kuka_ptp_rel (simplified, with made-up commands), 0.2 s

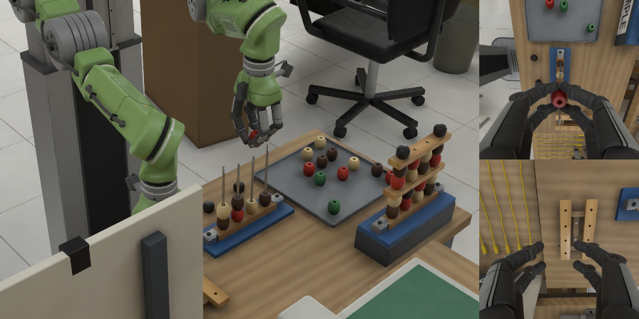R joints 9 1 66 21 146 108 46, 554 -272 127, 0 0 -100, -1 100 0, 46, tips 18 -31 146, 18 31 147, -18 31 147, -18 -31 147. L joints -24 -12 67 57 57 -145 -99, 467 31 213, 0 1 -100, 100 0 0, 0, tips 19 8 146, 18 -8 145, -18 -8 145, -18 8 145. Torso joints 835. Base. Camera 1361 -854 1019, -60 57 -57, 67 74 3

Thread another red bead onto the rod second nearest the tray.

L: PTP_REL {A1 -0.71, A2 1.47, A3 -0.61, A4 -1.08, A5 -0.38, A6 0.48, A7 0.33}
L: GRIP(0.0)
